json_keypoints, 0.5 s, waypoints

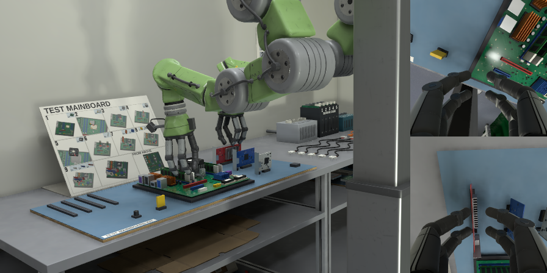R 645 -288 954, 0 0 -100, -100 -2 0, 23, tips 19 -20 147, 18 19 147, -18 19 147, -18 -20 147. L 434 122 959, -9 -6 -99, 44 -90 2, 24, tips 18 20 147, 18 -20 147, -18 -20 147, -18 20 147. Base. Camera -552 967 1258, 72 -68 -16, -69 -72 -4
{"right": {"points": [645.8, -287.8, 1073.7, 666.7, -287.2, 953.6, 623.8, -288.1, 953.8], "thumb": [18.6, -19.6, 146.9], "index": [18.4, 19.3, 146.6], "middle": [-18.4, 19.3, 146.8], "ring": [-18.4, -19.9, 146.6]}, "left": {"points": [445.7, 129.8, 1078.7, 444.1, 102.5, 959.8, 424.7, 141.9, 959.1], "thumb": [18.3, 20.0, 146.8], "index": [18.4, -19.9, 146.6], "middle": [-18.4, -19.7, 146.6], "ring": [-18.4, 19.9, 146.6]}, "base": [0.0, 0.0, 0.000]}

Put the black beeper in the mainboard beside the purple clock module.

{"right": {"points": [645.0, -288.0, 1072.1, 666.4, -287.4, 952.1, 623.7, -288.3, 952.0], "thumb": [18.6, -19.0, 146.8], "index": [18.4, 19.4, 146.5], "middle": [-18.4, 19.4, 146.8], "ring": [-18.4, -20.0, 146.6]}, "left": {"points": [429.9, 289.3, 1051.3, 428.7, 257.6, 933.5, 398.0, 289.6, 933.5], "thumb": [18.2, 19.6, 146.7], "index": [18.4, -19.5, 146.5], "middle": [-18.4, -19.3, 146.6], "ring": [-18.4, 19.5, 146.6]}}
